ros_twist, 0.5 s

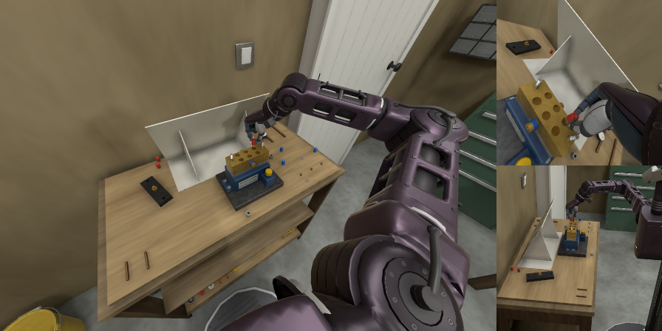R 475 -291 202, 0 0 -100, 95 33 0, 4, tips 13 26 105, 13 50 106, 5 37 56, -8 34 50, -18 34 46. Base. Head -32 47. Camera 118 -45 541, 58 -36 -73, -53 -85 0

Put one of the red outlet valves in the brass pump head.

twist: {linear: {x: -0.001, y: 0.000, z: -0.014}, angular: {x: 0.00, y: 0.00, z: 0.00}}
gripper: {position: 0.000}
thumb: {thumb_x: 0.000, thumb_y: 0.000, thumb_z: 0.000}
index: {index_x: 0.000, index_y: 0.000, index_z: 0.000}
middle: {middle_x: 0.000, middle_y: 0.000, middle_z: 0.000}
ring: {ring_x: 0.000, ring_y: 0.000, ring_z: 0.000}
little: {little_x: 0.000, little_y: 0.000, little_z: 0.000}
cmd_vel: {linear: {x: 0.000, y: 0.000}, angular: {z: 0.000}}
head: {pan: 0.00, tilt: 0.00}
